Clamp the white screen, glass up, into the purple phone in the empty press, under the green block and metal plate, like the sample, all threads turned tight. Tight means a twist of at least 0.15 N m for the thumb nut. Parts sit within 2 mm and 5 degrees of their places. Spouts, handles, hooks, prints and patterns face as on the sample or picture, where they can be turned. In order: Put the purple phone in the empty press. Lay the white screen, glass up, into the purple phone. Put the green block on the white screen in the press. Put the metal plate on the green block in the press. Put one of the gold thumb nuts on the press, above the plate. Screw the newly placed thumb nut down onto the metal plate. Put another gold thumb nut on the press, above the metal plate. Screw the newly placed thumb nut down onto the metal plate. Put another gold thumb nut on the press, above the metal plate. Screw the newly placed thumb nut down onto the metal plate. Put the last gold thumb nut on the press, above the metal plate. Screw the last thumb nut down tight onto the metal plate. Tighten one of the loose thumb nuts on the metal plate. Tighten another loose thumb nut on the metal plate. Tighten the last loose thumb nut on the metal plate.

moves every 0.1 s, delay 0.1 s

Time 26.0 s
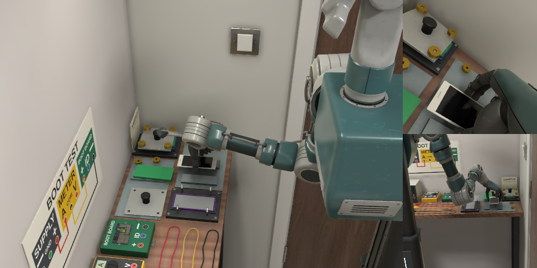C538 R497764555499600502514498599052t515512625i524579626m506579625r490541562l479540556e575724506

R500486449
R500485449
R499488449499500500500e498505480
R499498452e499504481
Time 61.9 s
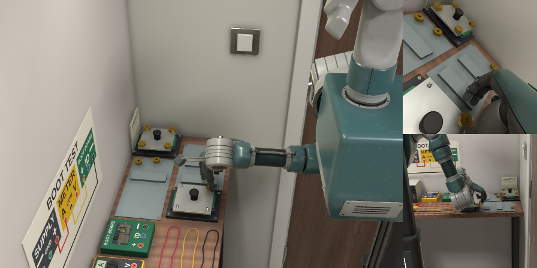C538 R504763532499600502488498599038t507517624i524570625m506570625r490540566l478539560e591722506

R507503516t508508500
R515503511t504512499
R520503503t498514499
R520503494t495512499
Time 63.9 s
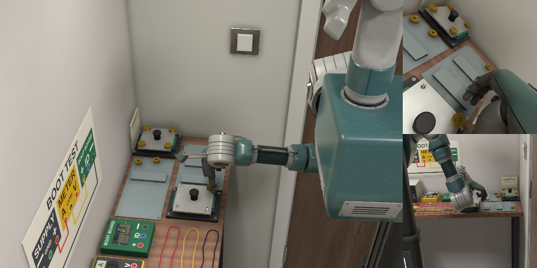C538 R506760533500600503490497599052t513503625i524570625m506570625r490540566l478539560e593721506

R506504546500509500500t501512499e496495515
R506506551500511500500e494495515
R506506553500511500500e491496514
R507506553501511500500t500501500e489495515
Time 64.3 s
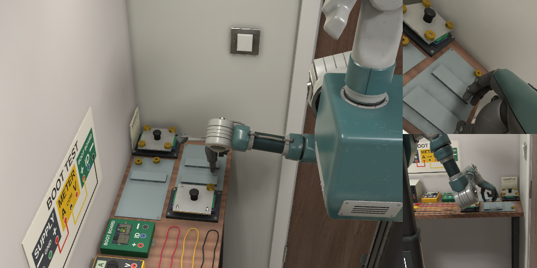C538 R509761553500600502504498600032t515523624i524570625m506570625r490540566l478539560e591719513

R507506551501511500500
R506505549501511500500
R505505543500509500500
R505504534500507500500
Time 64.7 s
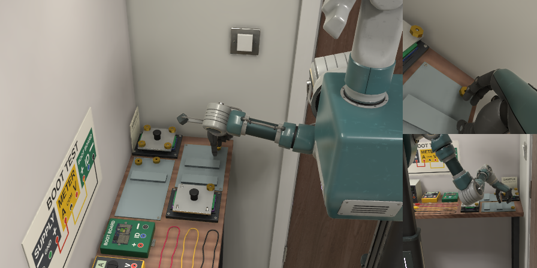C538 R512763575500600502519498598031t515524624i524570625m506570625r490540566l478539560e586718518

R504505523500505500500
R502506511
R501505504501501500500
hold
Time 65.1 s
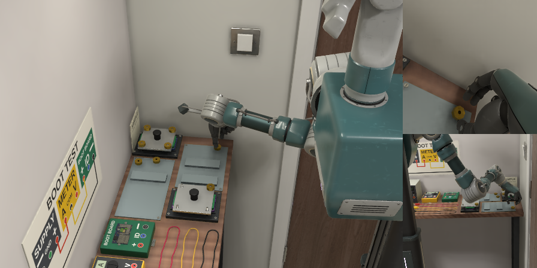C538 R514766583501600501525498597031t515524624i524570625m506570625r490540566l478539560e583717520

hold
hold
R501501498
R501502498501501500500
R501505498
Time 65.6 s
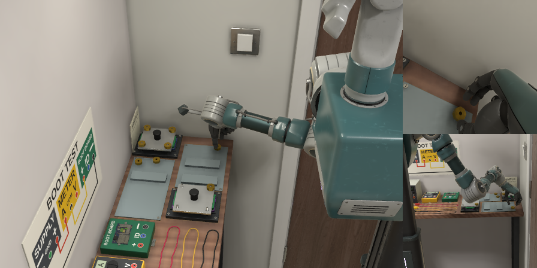C538 R514766583501600502525498597031t515524624i524570625m506570625r490540566l478539560e583717520

R501508498501501500500e499500501
R501510499
R501509500
R500507499
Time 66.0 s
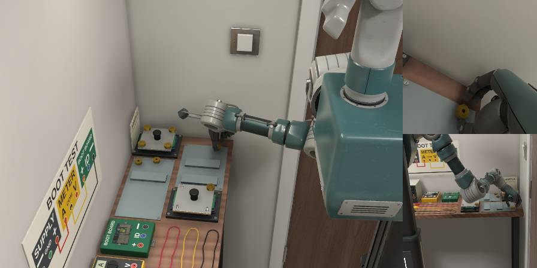C538 R514770583501600503526497596031t515524624i524570625m506570625r490540566l478539560e583718520

R500505499
hold
R501500499
hold
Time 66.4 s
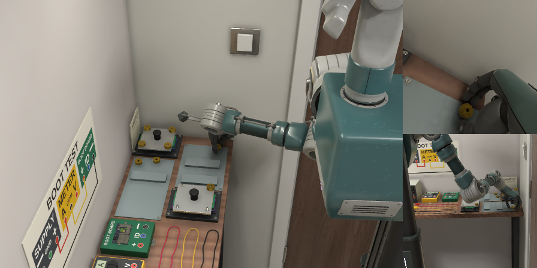C538 R514772583501600503526497596031t515524624i524570625m506570625r490540566l478539560e582718519

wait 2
Rt500502500i500497500m500497500
Rt500505500i500495500m500495500
Ri500495500m500495500
Rt500504500i500495500m500495500
Rt500504500i500495500m500495500
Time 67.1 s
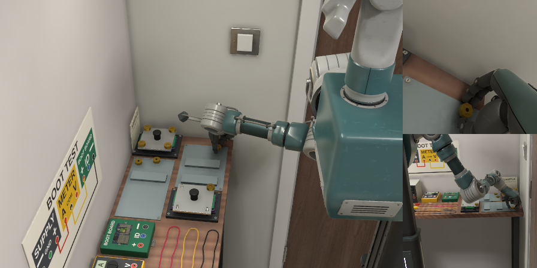C538 R514772583501600503526497596023t515527624i524565625m506566625r490540566l478539560e583718519

Rt500504500i500495500m500495500
Rt500499500m500497500
Rt500505499i499498499m500498499r500500499
Rt501510497i499497498m500497498r500500497l501500498
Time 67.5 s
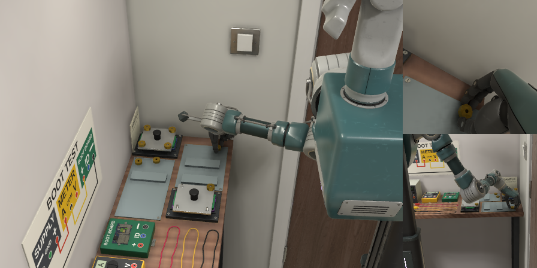C538 R514772583501600503526497596018t515528625i524561626m506561626r490540566l478539560e583718519

hold
Rt501510497i499496499m500496498r500500497l501501497
Rt500509498i499495499r500500497
R500498499r500500497l501500497
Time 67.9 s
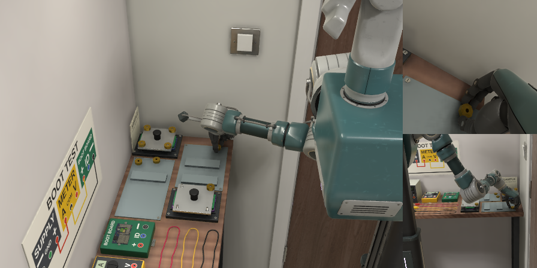C538 R514772583501600503526497596017t515530624i524562625m506562625r490540563l479539557e583718519

R500495499r500500497l500500498
R500492498
R498487492r500501497l500500498
R494484484500499500500
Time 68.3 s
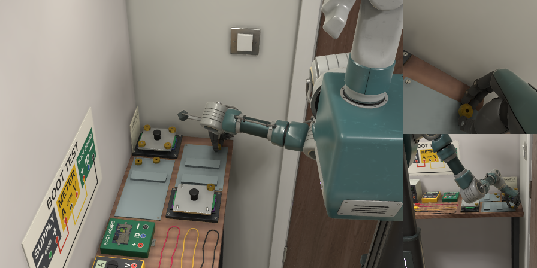C538 R514771583501600503526497596017t515530624i524561625m506562625r490540560l479540555e583718519

R487486473500497500500r500501498l500501498
R482490464500496500500
R480493458500495500500t501509498r499501499l500501499e494506490
R479493456500495500500e492505490
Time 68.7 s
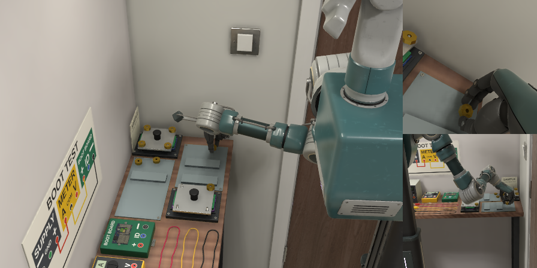C538 R509766574501600503523497597017t515530624i524561625m506562625r490541558l479540552e582720516

R479493456500495500500e490506488
R479493455499495501500r500501499l500501499e488507487
R479493455499495501500e487507487
R479493456500495500500
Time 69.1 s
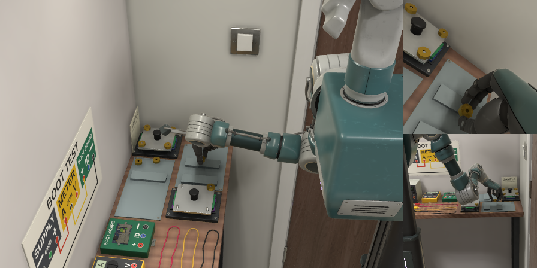C538 R498763554500600503515497599017t515530624i524561625m506562625r490542557l478541551e576723510

R479493457500495500500
R481493459500496500500
R484494465500496500500
R488497473500497500500
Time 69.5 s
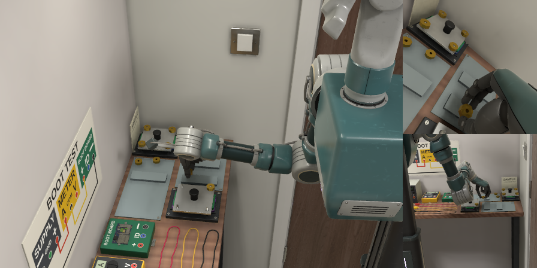C538 R490760539500600503510497599017t515530624i524561625m506562625r490542556l478542551e571725505

R493501483
R497504492500499500500
R500504497
R501502499
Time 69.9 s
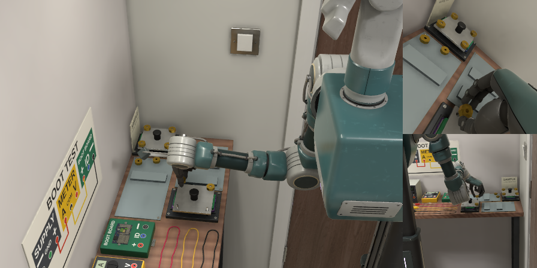C538 R486761531500600504507496600017t515530624i524561625m506562625r490542556l478542551e568726502

hold
hold
R501501499499500501500
R501502499
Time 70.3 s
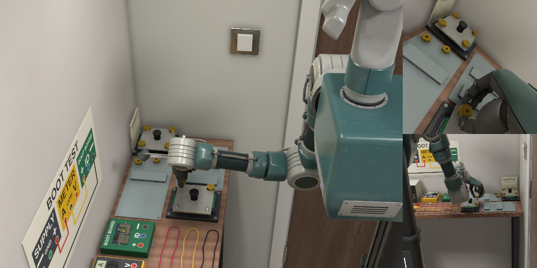C538 R486761531500600503506497600017t515530624i524561625m506562625r490542556l478542551e568726502

R501504500
R501504500
R501504499
R501503499
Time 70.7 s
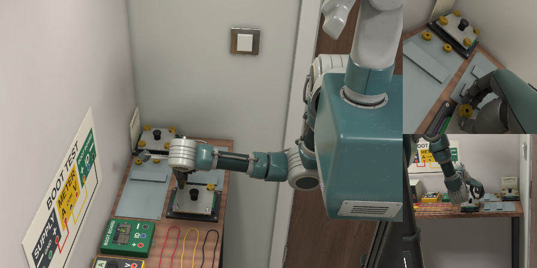C538 R486763531499600502506498600017t515530624i524561625m506562625r490542556l478542551e569726501

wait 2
R501499499
hold
Rt501507498i500496499m500497499r500501500
Rt500502500i500499500m500499500
Rt500499500i500501500m500501500r500499500
Rt500499500i499501500m500501500r500499500
Rt500498500i500502500m500502500
Rt500498500i500503500m500503500
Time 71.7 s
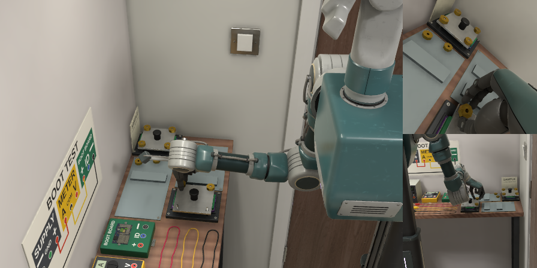C538 R486764531499600503506497600020t515528625i524563626m506563626r490542556l478542551e569726501

Rt500495500i500507500m500507500r500500501l500499501
Rt500496500r500498503
Rt500498500r500499506l501498505
Ri500501500l501499503
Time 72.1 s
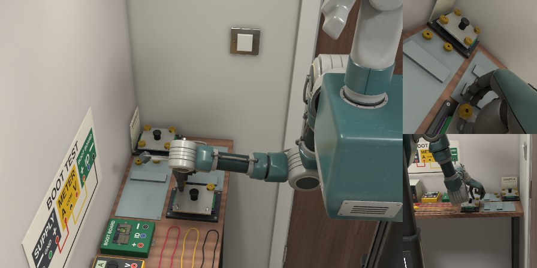C538 R486764531499600503506497600031t515524625i524570626m506570626r490540559l478540553e569726501

Rr500500503l501498504
R501499502r500500502l501499503e499498505
R500499506r500500502e498497507
R495499509r500500502l500500502e492497507
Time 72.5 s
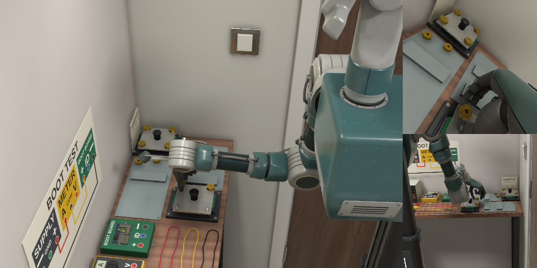C538 R486764532499600503507497600031t515524625i524570626m506570626r490540563l479538557e569726502

R490499510r500500502
R491499514r500500502l500500501
R497499517501501500500t502505499l500501501
R507499516t501508499
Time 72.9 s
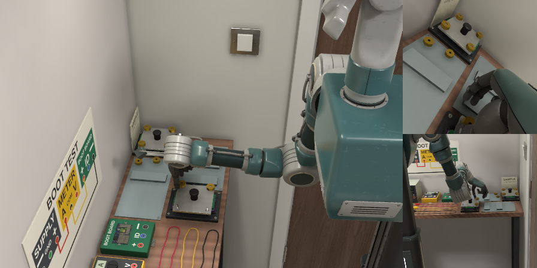C538 R483764537499600502506498600037t516518625i524570626m506570626r490540566l479538559e566725504

R516500512t499509499
R521500502t495508499
R520500493t492504499
R513500484t493499500
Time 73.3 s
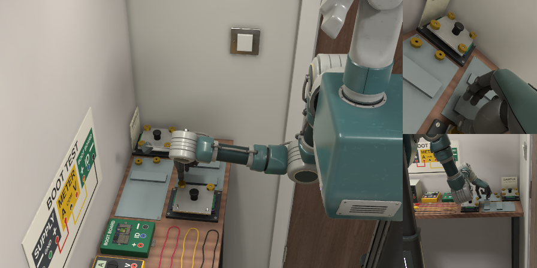C538 R488763541499600503508497600025t518530624i524570626m506570626r490540566l479539559e569724506

R504501480t495496500
R493500483t498495501
R486500488t500493501
R483500497t503493501
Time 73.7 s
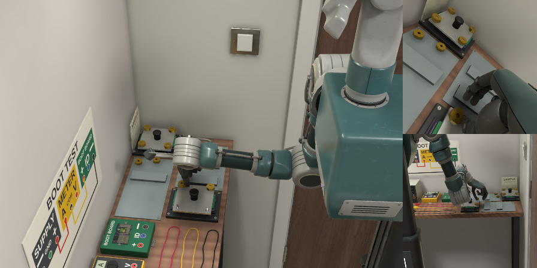C538 R488764534500600503507497600029t508526623i524570626m506570626r490540566l479539559e570726503

R483500506500500500500t506496501
R488499514t508499501e489496510
R497499518t508503500
R508499517t506507500
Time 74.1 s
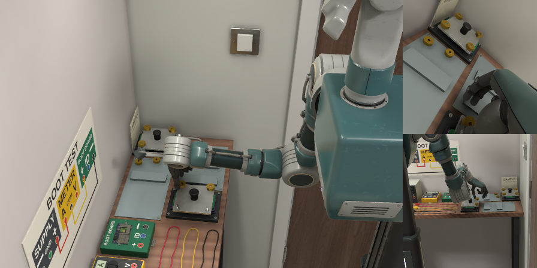C538 R483764536500600503507497600039t514516625i524570626m506570626r490540566l479539559e565725504

R516499512t502509499
R520499503t497510499
R520500494t493507499
R514500486
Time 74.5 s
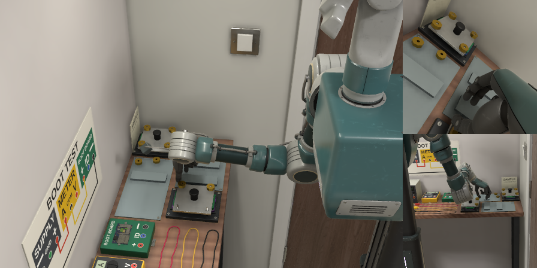C538 R487764540499600503508497600026t524529623i524570626m506570626r490540566l479539559e569724506

R505501480t490495501
R494501481t492491502
R486500486t495488502
R482500497t500488502
